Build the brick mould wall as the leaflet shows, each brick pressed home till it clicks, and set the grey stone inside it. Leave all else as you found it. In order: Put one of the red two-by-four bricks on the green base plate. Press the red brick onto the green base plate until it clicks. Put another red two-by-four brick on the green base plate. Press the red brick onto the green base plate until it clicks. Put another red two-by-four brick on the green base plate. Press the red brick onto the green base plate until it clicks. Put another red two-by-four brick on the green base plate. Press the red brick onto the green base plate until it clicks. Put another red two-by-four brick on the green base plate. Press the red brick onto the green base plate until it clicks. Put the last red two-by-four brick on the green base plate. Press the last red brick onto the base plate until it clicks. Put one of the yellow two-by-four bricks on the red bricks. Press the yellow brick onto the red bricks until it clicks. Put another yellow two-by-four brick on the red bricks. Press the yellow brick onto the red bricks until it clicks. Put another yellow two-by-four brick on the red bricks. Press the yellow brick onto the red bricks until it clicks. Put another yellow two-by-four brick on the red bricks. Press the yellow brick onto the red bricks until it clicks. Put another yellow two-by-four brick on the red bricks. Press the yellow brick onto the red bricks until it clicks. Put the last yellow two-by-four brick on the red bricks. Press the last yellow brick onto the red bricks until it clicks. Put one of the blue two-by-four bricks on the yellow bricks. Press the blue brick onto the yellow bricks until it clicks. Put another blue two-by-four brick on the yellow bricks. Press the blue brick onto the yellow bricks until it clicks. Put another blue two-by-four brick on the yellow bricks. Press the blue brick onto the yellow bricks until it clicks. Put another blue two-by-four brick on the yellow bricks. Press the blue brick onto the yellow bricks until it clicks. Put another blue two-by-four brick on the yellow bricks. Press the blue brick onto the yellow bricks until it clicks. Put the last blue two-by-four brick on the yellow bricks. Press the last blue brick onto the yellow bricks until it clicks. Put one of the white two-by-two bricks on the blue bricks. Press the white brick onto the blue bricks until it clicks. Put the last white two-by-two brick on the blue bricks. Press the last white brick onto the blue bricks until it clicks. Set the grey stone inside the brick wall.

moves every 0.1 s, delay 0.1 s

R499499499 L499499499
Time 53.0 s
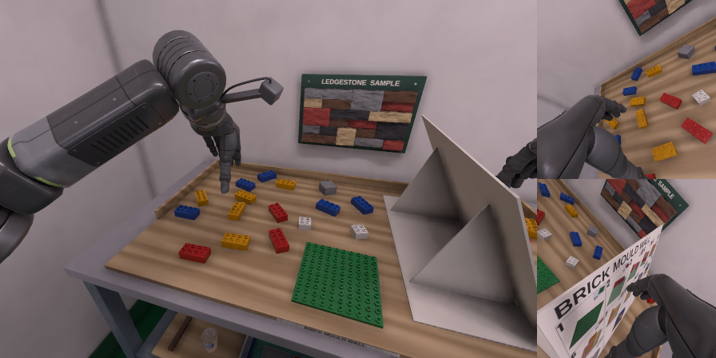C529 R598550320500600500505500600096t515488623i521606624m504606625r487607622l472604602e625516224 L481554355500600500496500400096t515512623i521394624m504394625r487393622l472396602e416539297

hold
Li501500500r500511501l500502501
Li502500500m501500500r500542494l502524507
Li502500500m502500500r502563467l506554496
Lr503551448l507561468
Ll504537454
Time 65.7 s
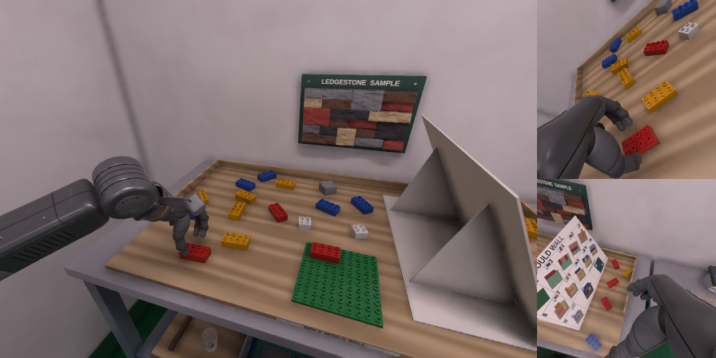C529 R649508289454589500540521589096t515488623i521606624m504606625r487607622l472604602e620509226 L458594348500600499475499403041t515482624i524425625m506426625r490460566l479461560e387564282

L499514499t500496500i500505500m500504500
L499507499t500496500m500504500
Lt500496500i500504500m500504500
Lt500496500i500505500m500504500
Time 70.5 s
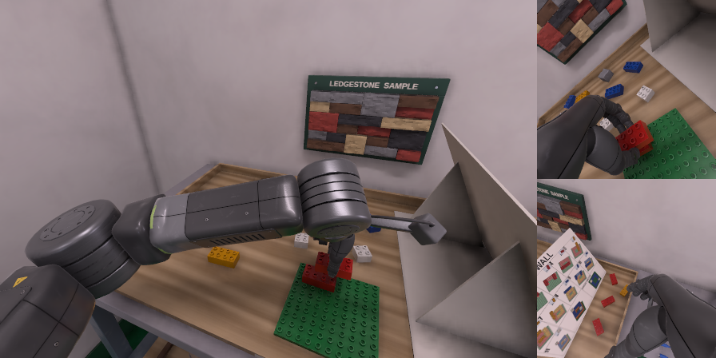C529 R649508289454589499540521589096t515488623i521606624m504606625r487607622l472604602e619509226 L532585324499600499463499407027t515475624i523433625m506433625r490457556l478458551e443554304

L521513493
L509508496
hold
hold
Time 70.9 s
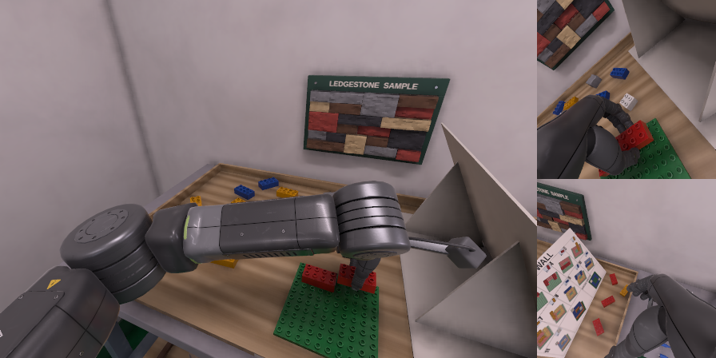C529 R649508289454589499540521589096t515488623i521606624m504606625r487607622l472604602e619509226 L540590322499600500462500408027t515475624i523433625m506433625r490457556l478458551e452556304

L499499499
hold
L499504499501501500500
L499513498502502501500
L498517498503502502500
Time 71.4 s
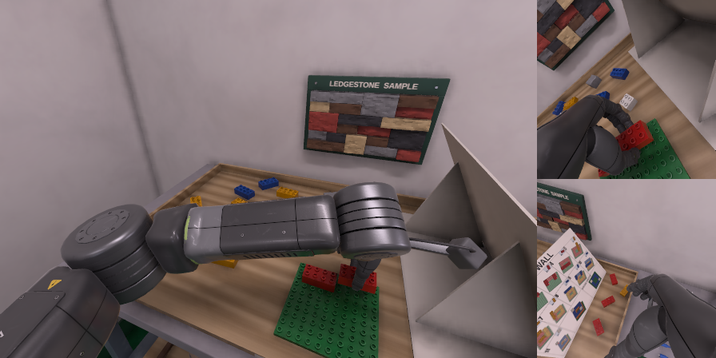C529 R649508289454589500540521589096t515488623i521606624m504606625r487607622l472604602e619509226 L541590322500600501461500408027t515475624i523433625m506433625r490457556l478458551e452556304

L498513499
L498507500
L498504500
L497502499
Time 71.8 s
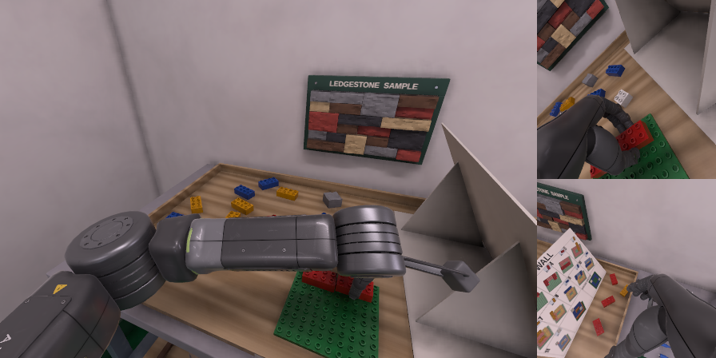C529 R649508289454589499540521589096t515488623i521606624m504606625r487607622l472604602e619509226 L540595322498600503460502409027t515475624i523433625m506433625r490457556l478458551e452559304

L498501499
hold
hold
L499499499
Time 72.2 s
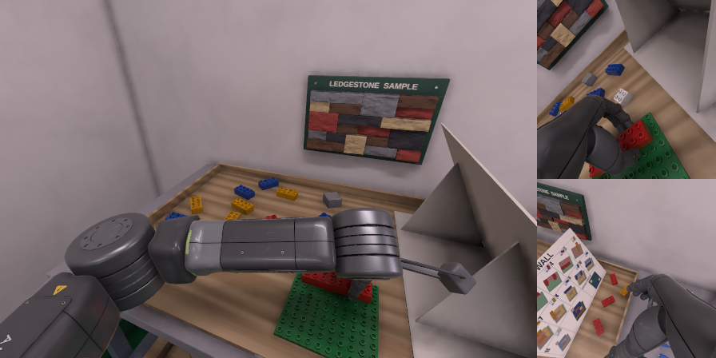C529 R649508289454589500540521589096t515488623i521606624m504606625r487607622l472604602e619509226 L540596322498600503460502409027t515475624i523433625m506433625r490457556l478458551e452559304

L499498500
L499499500
hold
L499500499
L499501499t500485496
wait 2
Lt500493499i500504500m500504499
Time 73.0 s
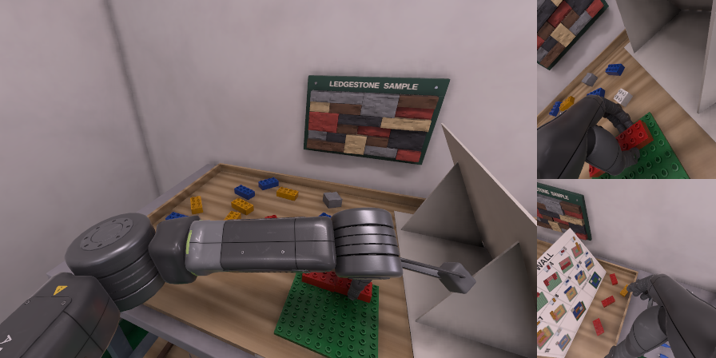C529 R649508289454589500540521589096t515488623i521606624m504606625r487607622l472604602e619509226 L540596322498600503460502409027t515475624i523433625m506433625r490457556l478458551e452559304

L499500499t501500500i500501500m500501500
L499499499t500501500i500499500m500499500
L499498499t500501500i500498500m500498500
L499492499t500502500i500497500m500497500
L499485498499500500500t500502500i500497500m500497500
L498480497495500501500t500508500i500492500m500491500r500502504l500501503
L497482494491499501500t500508500i500492500m500491500r500501503e504488499
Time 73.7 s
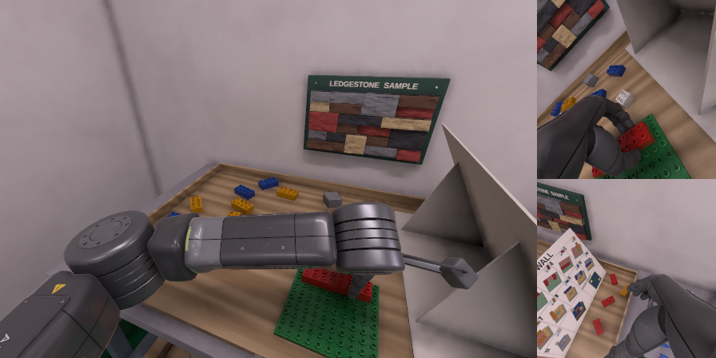C529 R649508289454589499540521589096t515488623i521606624m504606625r487607622l472604602e619509226 L540594322498600503460502408033t515478624i523430625m506430625r490457556l478458551e452558304

L493489485491499501500i500493500r500502507l501502506
L489498477494499501500r500501504
L491508481r500500504l500500503
L495515491498500500500r500500502l500500502
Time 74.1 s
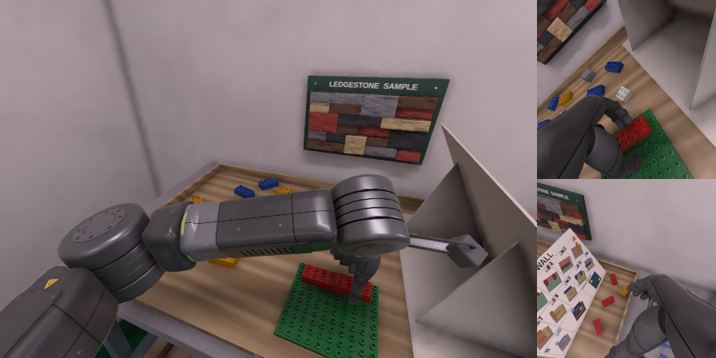C529 R649508289454589499540521589096t515488623i521606624m504606625r487607622l472604602e619509226 L538590317496600492461491408049t515485624i523421625m506421625r490459562l479461556e451556304

L498520498499500500500r500500502l500500502
L499522499
L499521499r500501501
Li501497501m500498503r500501501
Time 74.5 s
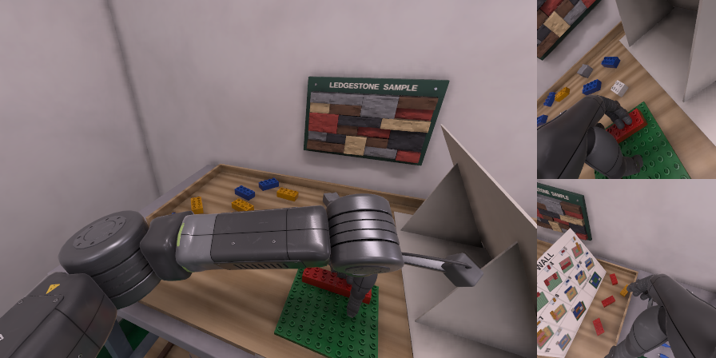C529 R649508289454589500540521589096t515488623i521606624m504606625r487607622l472604602e619509226 L537594316498600493461493408048t515486624i523423625m506422623r490459564l478461559e451559305

Li501496501m500497503r500501501
Li501495501m500496504
Li501494501
L497508498i501493501m501495504
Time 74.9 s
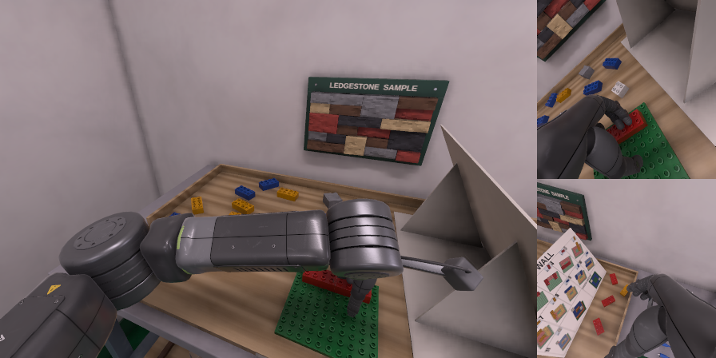C529 R649508289454589500540521589096t515488623i521606624m504606625r487607622l472604602e620509227 L538594316499600495461495408047t515486624i523424625m506423623r490460566l478461559e451559305

L497490498m501494504
L494481505496502502500i501494501m501495504
L489483517498506501500i500499500
L481490529500510500500i500502500m500502499
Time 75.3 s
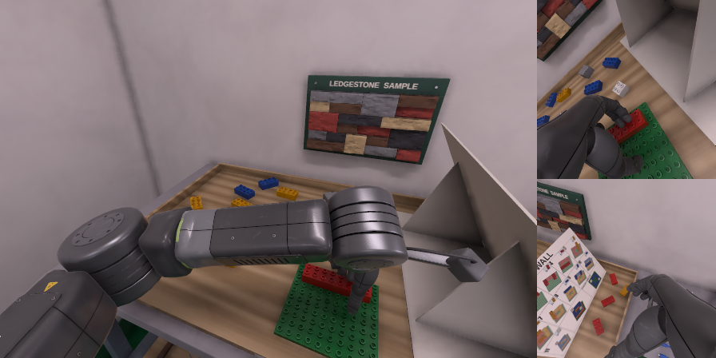C529 R649508289454589499540521589096t515488623i521606624m504606625r487607622l472604602e619509226 L536590315496600492460491409053t515486624i524417626m507417627r490460566l478461559e450557304

L475495538501515499500i500503500m499504498e469502500
L472495543502518498500i500503500
L472495545502521498500
L474496543502522498500
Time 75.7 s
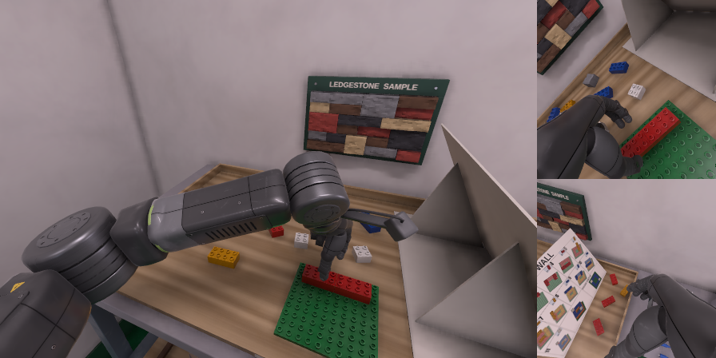C529 R649508289454589500540521589096t515488623i521606624m504606625r487607622l472604602e619509226 L528588330496600494444492418051t515486624i524420626m506420626r490460566l478461559e439557305

L474496543502522498500
L473496543502522498500
L472496543502522498500
L471497544502522498500
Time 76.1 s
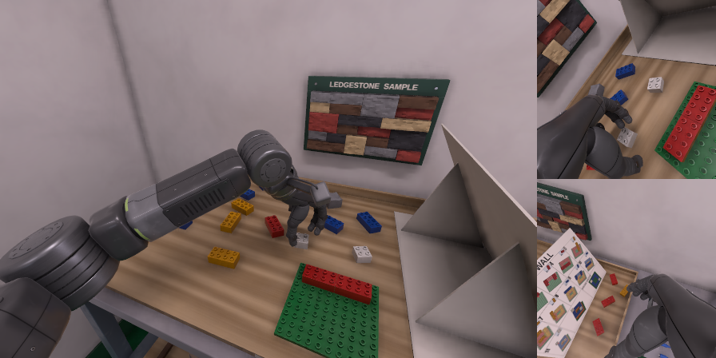C529 R649508289454589500540521589096t515488623i521606624m504606625r487607622l472604602e619509226 L518586348497600496421495438050t515486624i524421626m506421626r490460566l478461559e432561304

L472497545502520498500
L475501540502517498500
L481505530502513499500
L487506518502508499500
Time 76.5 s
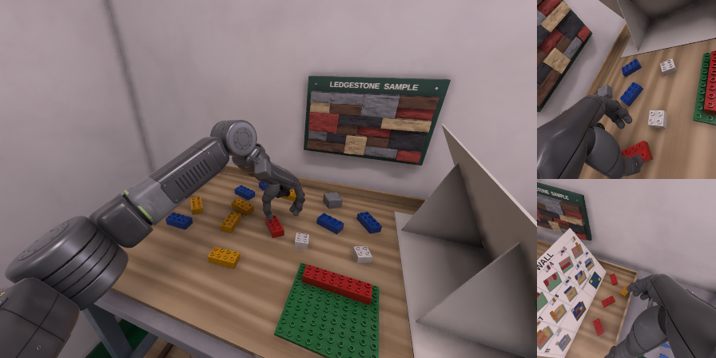C529 R649508289454589500540521589096t515488623i521606624m504606625r487607622l472604602e620509225 L508586366500600498407499462050t515486624i524421626m506421626r490460566l478461559e436560304

L494503507
hold
hold
hold
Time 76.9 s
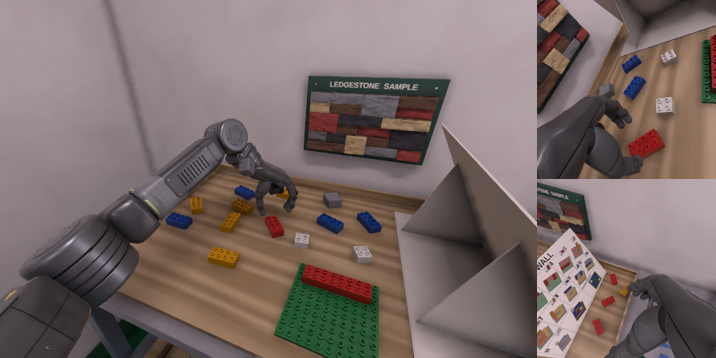C529 R649508288454589500540521589096t515488623i521606624m504606625r487607622l472604602e619509225 L505588371501600500405500469050t515486624i524421626m506421626r490460566l478461559e439560304

L497511498500500501500t500498500i500503500m500504500
L496523497t500495500i500505500m500506500
L496528497i500506500
L498522498t500496500i500506500m500506500
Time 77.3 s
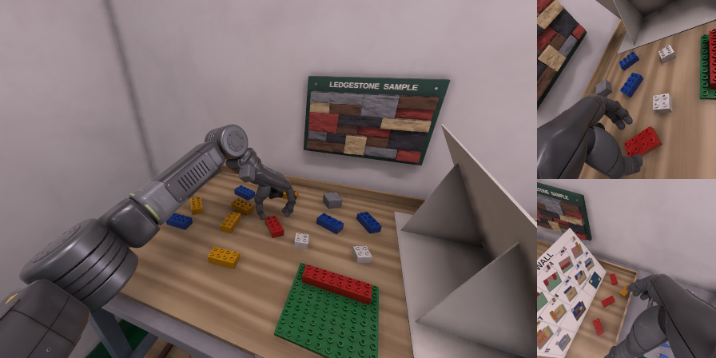C529 R649508289454589500540521589096t515488623i521606624m504606625r487607622l472604602e619509225 L504592370499600500405499469046t515484624i524423626m506424626r490460566l478461559e438563304

L499513498t500496500i500506500m500506500
L499505499t500496500i500506500m500506500
L499501499t500496500i500506500m500506500e500497501
Lt500496500i500506500m500506500
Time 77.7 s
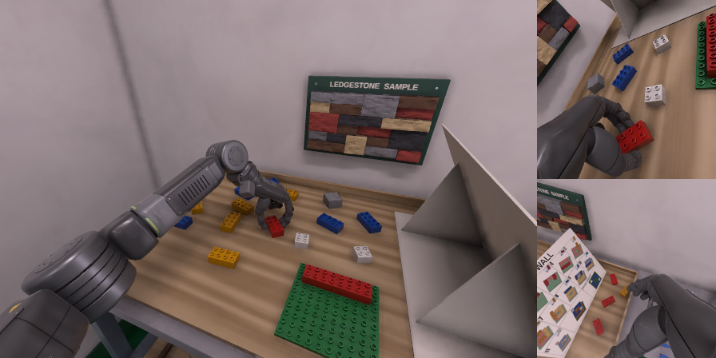C529 R649508289454589499540521589096t515488623i521606624m504606625r487607622l472604602e619509225 L504599370499600500405499469033t515479624i524431626m506431626r490460566l478461559e436567304

Lt500499500i500507499m500506499
L499497499t500495499i499503499m500503498
L499485499t501487497i499504498m500504497r500500498l501500498
L500472497500501500500t502481495i499505498m500505497r500500497
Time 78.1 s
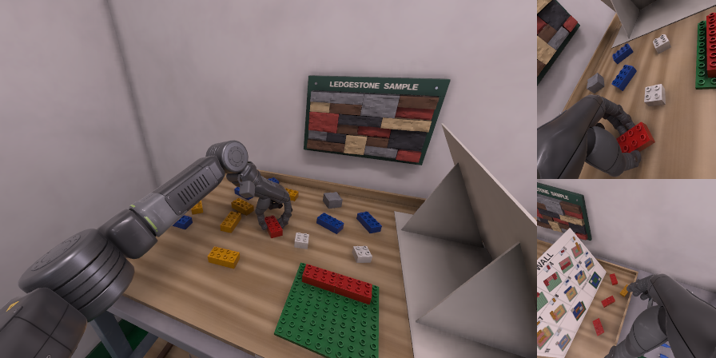C529 R649508288454589500540521589096t515488623i521606624m504606625r487607622l472604602e619509225 L504599370499600500405499469029t515480625i524436626m506436626r490460566l478461559e436566304

L504464484500504500500t502483496i499507498l501500497
L507467469500509500500i499508498m500508498r500500497
L509478457500514500500t501485497i499509498r500500497l500500498
L511490452500518500500l500500498
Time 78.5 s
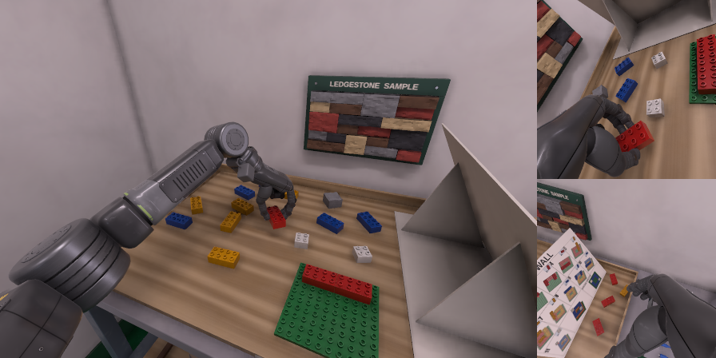C529 R649508288454589499540521589096t515488623i521606624m504606625r487607622l472604602e619509225 L505587364499600500403499474027t515476624i524434625m506435625r490460562l479461556e435561304

L512499450499521500500r500500497l500499498e492507499
L512501450499522500500
L511502450499522500500t501483496r500499497l500499498
L512502450499522499500
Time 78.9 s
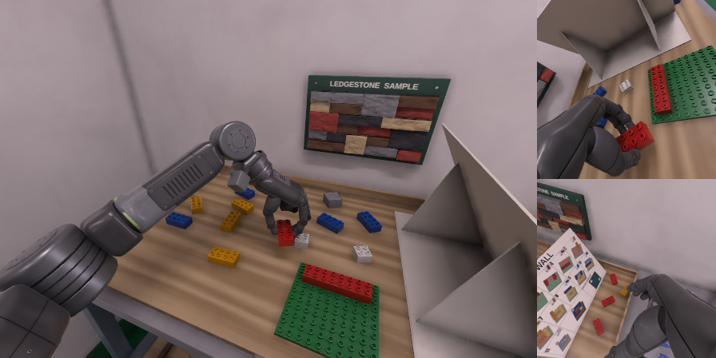C529 R649508288454589499540521589096t515488623i521606624m504606625r487607622l472604602e619509226 L510585345499600500400499501027t515477624i524435625m507435625r490460559l479460554e430564303

L512503449499521500500
L512504451500520500500r499499499l500499498
L509508459500515500500
L506510472499510499500
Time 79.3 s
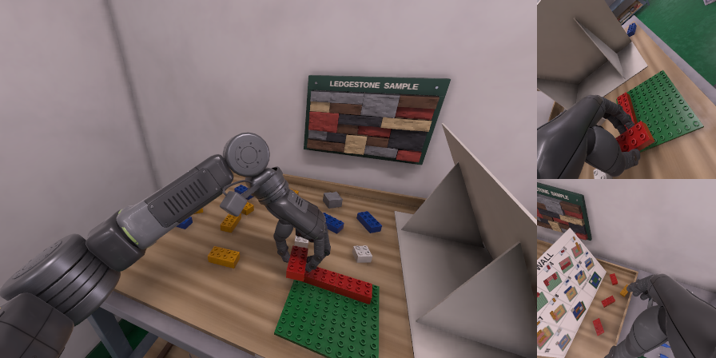C529 R649508288454589499540521589096t515488623i521606624m504606625r487607622l472604602e619509226 L515586325499600500405499530027t515477624i524435625m507435626r490459557l478459552e431568303

L503507485499505500500t502484496r500498499
Le501499500
hold
hold
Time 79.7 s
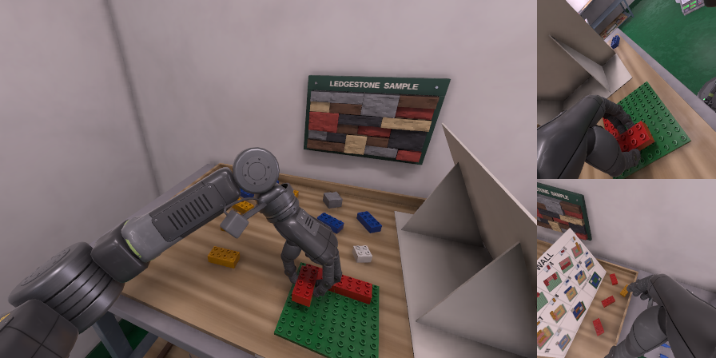C529 R649508289454589499540521589096t515488623i521606624m504606625r487607622l472604602e619509226 L517589318499600500408499539027t515477624i524435626m507435626r490457556l478458551e431571303

hold
L499509500499501498500
L500518501
L500518501500501498500
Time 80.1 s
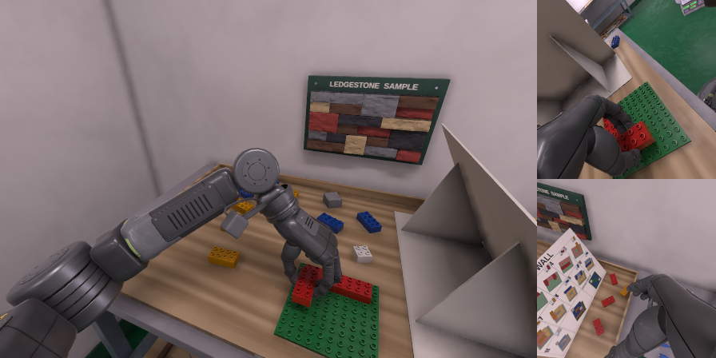C529 R649508289454589500540521589096t515488623i521606624m504606625r487607622l472604602e619509226 L517591318500600500408500539027t515477624i524435626m507435626r490457556l478458551e431572303

L500510501
L500505500
L500503500
L499502500
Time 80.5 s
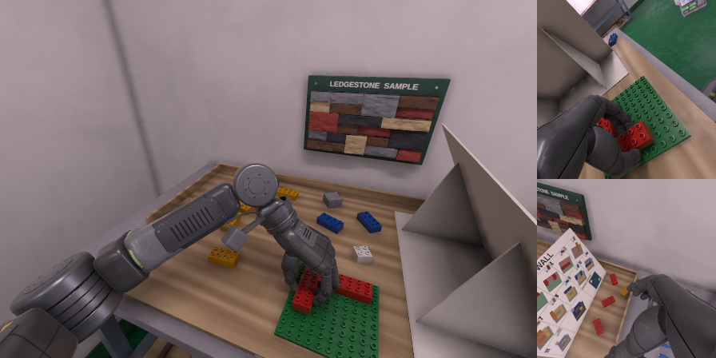C529 R649508289454589499540521589096t515488623i521606624m504606625r487607622l472604602e619509226 L518596319502600499408502540027t515477624i524435626m507435626r490457556l478458551e430575302

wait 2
L499500500t502488498i499506499m499506498
L499499500t500496499i500502499m500502499
Lt500501500i500499500m500499500
L499498500t500501500i500499500m500499500
L499491499t500502500i500498500m500498500
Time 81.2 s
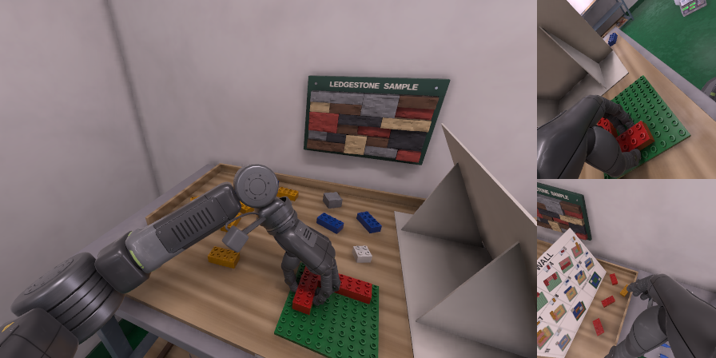C529 R649508289454589499540521589096t515488623i521606624m504606625r487607622l472604602e619509226 L518597319502600499408502540029t515478624i525434626m507434626r490457556l478458551e431576302

L499484499500500501500t500502500i500498500m500498500
L497480500502499504500t500505500i500493500m500493500r500501501l500501501
L494483501503499507500t500509500i499488500m500488500r500501502
L483489505503500507500t500507500r500502506l500501504
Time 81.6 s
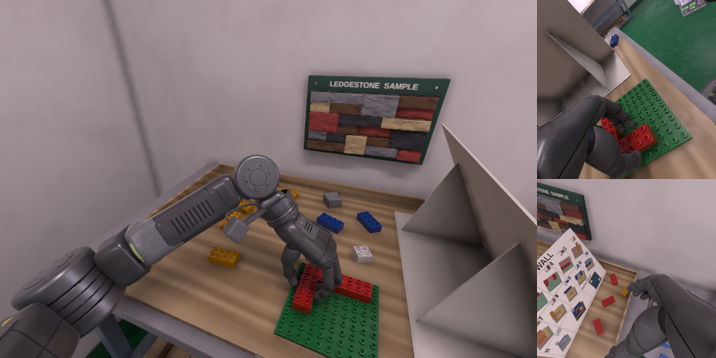C529 R649508289454589500540521589096t515488623i521606624m504606625r487607622l472604602e619509226 L517592319499600500408499540035t515481624i525431626m507431626r490457556l478458551e432572303

L474498508502500506500t500502500r500501504l501501503
L478508507l501501506
L490516503501500501500r500502503e493505498
L499520500r500502503l500501504
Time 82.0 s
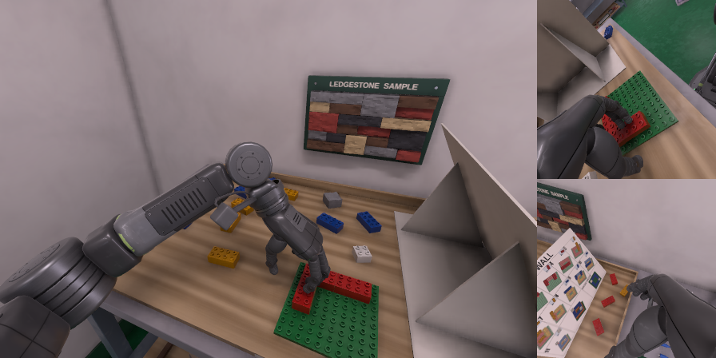C529 R649508289454589500540521589096t515488623i521606624m504606625r487607622l472604602e619509226 L510591322491600503408491539050t515486624i524421626m507421626r490459561l479460555e429569303

L500521499r500501503l500500502
L498521500
L497518501i500495500m500496502r500499501
Lr500499501
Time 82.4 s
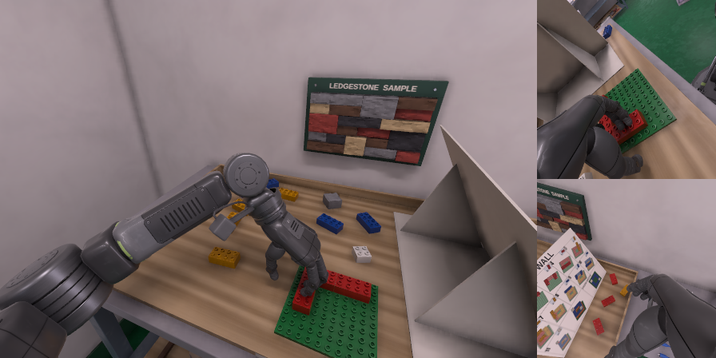C529 R649508289454589500540521589096t515488623i521606624m504606625r487607622l472604602e620509227 L510594323494600504408493539046t515486624i523425625m506424623r490461564l478461559e427572303

Li501493501m500494503r500499501
Li501492501m500493503r500500501
L497507501i501491502m500493504
L497490501i501491502m500492504
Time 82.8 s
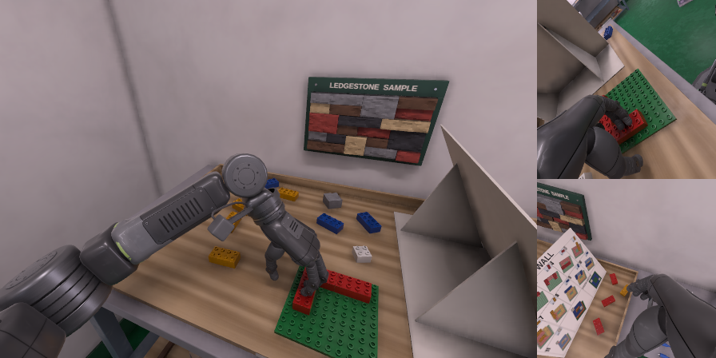C529 R649508289454589500540521589096t515488623i521606624m504606625r487607622l472604602e620509227 L510594323495600504408494539046t515486624i523425624m506424623r490460565l478461559e427572303

L499477501i501492501m500493504
L500472500
L499479498i500503500m500503499
L498490497i499505500m500505498
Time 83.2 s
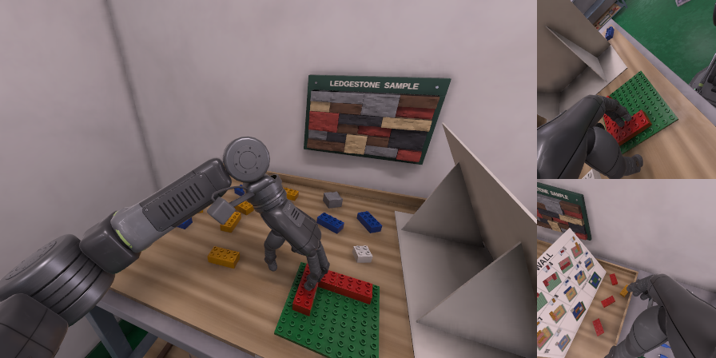C529 R649508289454589499540521589096t515488623i521606624m504606625r487607622l472604602e619509225 L510587322492600503409491539055t515486624i524416626m506416627r490460566l478460559e429567302

hold
hold
hold
hold
